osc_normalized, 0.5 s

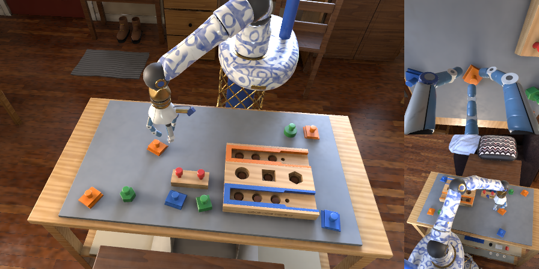R 513 -285 89, -4 1 -100, 89 -46 -4, 35, tips 0 -28 146, 21 12 146, -21 13 146. Base. Camera 1153 -103 843, -65 -6 -76, -10 100 1

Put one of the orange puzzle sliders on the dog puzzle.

[0.038, -0.210, -0.093, -0.021, -0.040, -0.369, 0.47, 0.000, 0.006, 0.004, 0.020, 0.010, 0.007, -0.024, 0.014, 0.007, 0.000, 0.000, 0.000]
